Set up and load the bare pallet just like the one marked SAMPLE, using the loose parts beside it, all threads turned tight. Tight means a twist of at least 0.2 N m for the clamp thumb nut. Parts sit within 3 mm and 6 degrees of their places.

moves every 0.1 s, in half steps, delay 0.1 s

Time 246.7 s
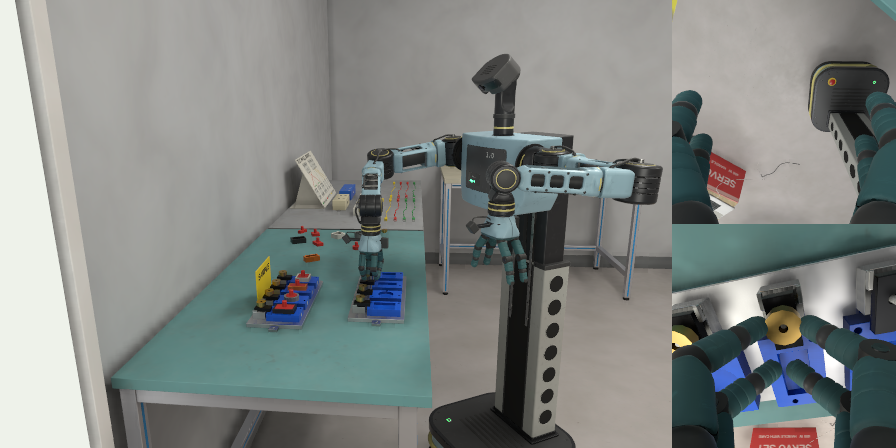C515 R523640631500600499535501594019t518482630i519517631m481505626r481495626e537564704 L593605543500600500462500593112t519566631i519434631m481434631r481566631e669556544

R490498486500618500500t500516494i500475489m500488495r500512495e506502479
R484498485500644500500t501514495i500478490m500491496r500509496e507504475
R482498489500654500500t501512496i500479491m500493497r500507497e506502477
R477498494500658500500t500511497i500481493m500494498r500506498e506504481
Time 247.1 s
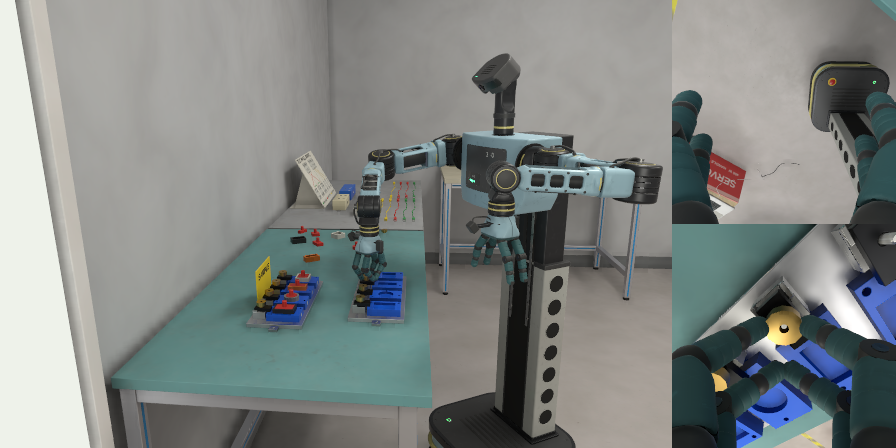C515 R521640628500600499587500549019t519482630i519518631m481506627r481494627e538565701 L593605543500600500462500593112t519566631i519434631m481434631r481566631e669556544

R476498500500660500500t500509498i500483494m500496499r500504499e504502489
R475498504500662500500i500485495m500497499r500503499e503502492
R476500510500662500500t500507498i500487496m500499500r500501500e502502500
R479500514500660500500t500505499i500490497m500502501r500498501e500502502
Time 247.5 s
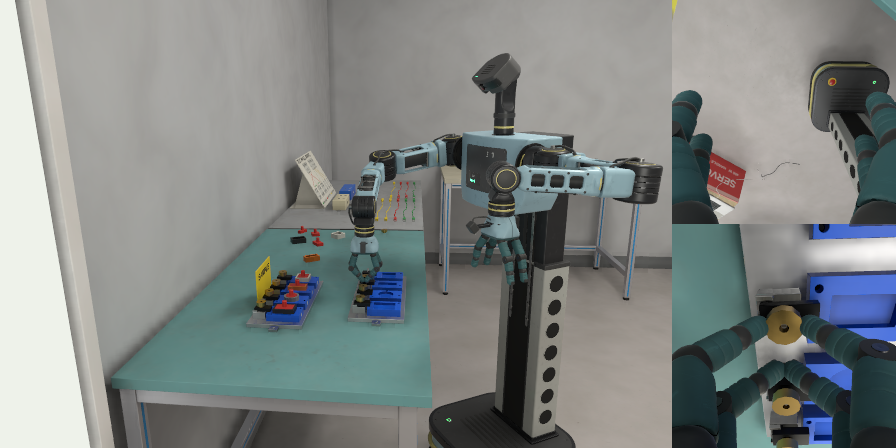C515 R517640628500600500593500463020t518482631i519518631m481507628r481493628e538565700 L593605543500600500462500593112t519566631i519434631m481434631r481566631e669555544

R482500519498660500500t500503499i500492497m500504501r500496501e497502508
R485500524498660500500t500502499i500493498m500505501r500495501e495500515
R491500525498660498500i500495498m500505501r500495501e495500517
R495500528500660498500m500504501r500496501e496500522
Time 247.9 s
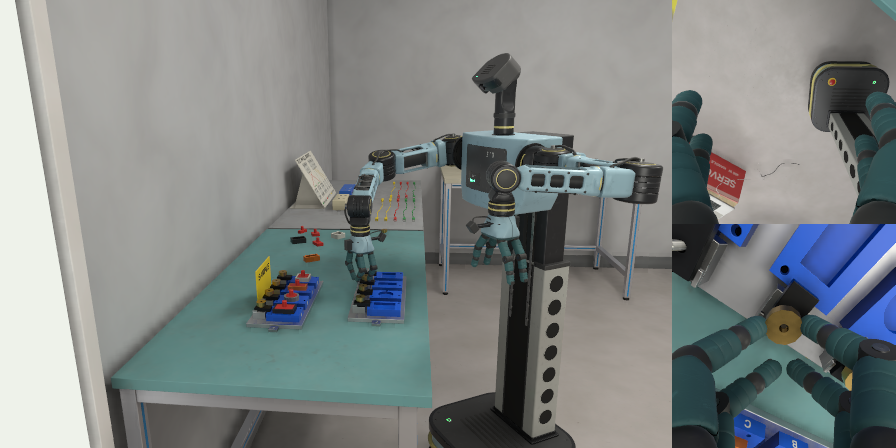C515 R514640631500600499530499405021t518481631i519519631m481511629r481489629e538565702 L593605543500600500462500593112t519566631i519434631m481434631r481566631e669555544

R501500529500660498500t500505499i500491497m500499500r500501500e495498526
R507498528500662498500t500508497i500486495m500493497r500507497e494498521
R512498525500662500500t500511496i500482493m500488495r500511495e495498526
R516498521500662500500m500491496r500509496e496498522
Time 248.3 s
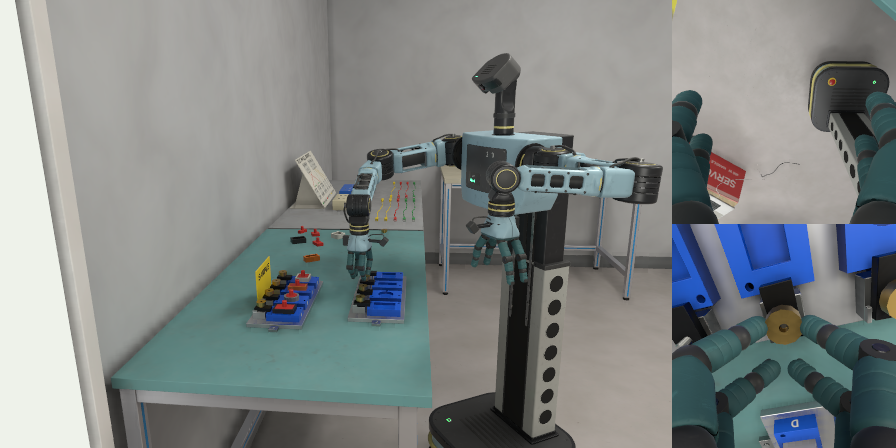C515 R515640635500600499445499417020t518482630i519518631m481507627r481493627e537564706 L593605543500600500462500593112t519566631i519434631m481434631r481566631e669555544

R521498518500660500500t500509497i500484494m500496498r500504498e497500518
R524498513500660498500i500486495m500498499r500503499e498498512
R525500507498660498500t500508498m500499500r500502500e499500508
R526500503498662498500i500487496r500501500e499502504
